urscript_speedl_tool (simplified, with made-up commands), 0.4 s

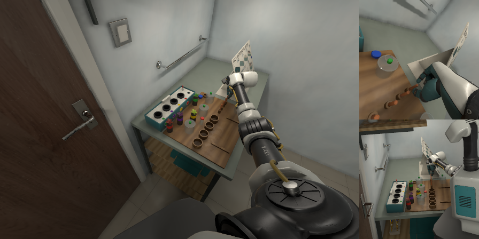R 322 539 706, 0 100 9, 4 -9 100, 8, tips 15 30 125, 15 63 126, 6 44 74, -10 40 66, -22 39 60. Base. Head -28 45. Camera 623, 2 74 67, 100 -2 0

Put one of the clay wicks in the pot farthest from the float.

speedl(in_tool([0.001, -0.002, 0.001, 0.00, 0.00, 0.00]), a=5)
rq_move(255)
set_thumb([0.000, 0.018, -0.001])
set_index([0.003, -0.017, 0.000])
set_middle([0.000, 0.000, 0.000])
set_ring([0.000, 0.000, 0.000])
set_little([0.000, 0.000, 0.000])
set_base([0.000, 0.000, 0.000])
set_head([0.00, 0.00])
